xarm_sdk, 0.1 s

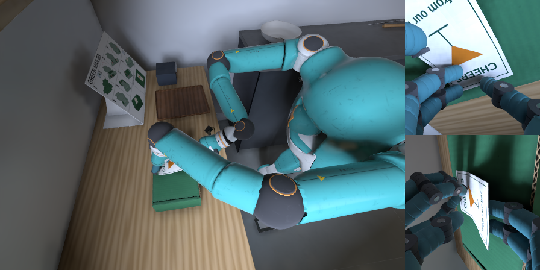R 552 -1 910, 85 3 -53, -53 3 -85, 22, tips 0 -18 145, 12 21 146, -12 22 146. L 634 -3 896, 16 -22 -96, 54 84 -10, 17, tips 0 16 145, 12 -18 147, -12 -17 146. Base. Camera 532 352 1508, -8 -60 -80, -99 14 0
right.set_servo_cartesian([552.1, -1.4, 910.3, -121.9, 2.2, -89.4])
right.set_gripper_position(150)
right.move_thumb(0.0, -17.9, 145.4)
right.move_index(11.5, 21.1, 145.9)
right.move_middle(-11.5, 21.8, 146.3)
left.set_servo_cartesian([634.2, -3.3, 895.8, -174.0, 14.8, 149.0])
left.set_gripper_position(114)
left.move_thumb(0.0, 16.4, 144.5)
left.move_index(11.5, -17.9, 146.9)
left.move_middle(-11.5, -17.3, 146.4)
base.move(0.0, 0.0, 0.0)

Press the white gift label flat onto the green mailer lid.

right.set_servo_cartesian([552.5, -1.7, 909.6, -122.1, 2.2, -89.5])
right.set_gripper_position(134)
right.move_thumb(0.0, -17.8, 145.3)
right.move_index(11.5, 20.1, 145.8)
right.move_middle(-11.5, 18.5, 146.2)
left.set_servo_cartesian([634.1, -2.1, 879.7, -173.4, 14.2, 149.0])
left.set_gripper_position(236)
left.move_thumb(0.0, 33.6, 149.5)
left.move_index(11.5, -18.1, 147.0)
left.move_middle(-11.5, -17.9, 146.1)
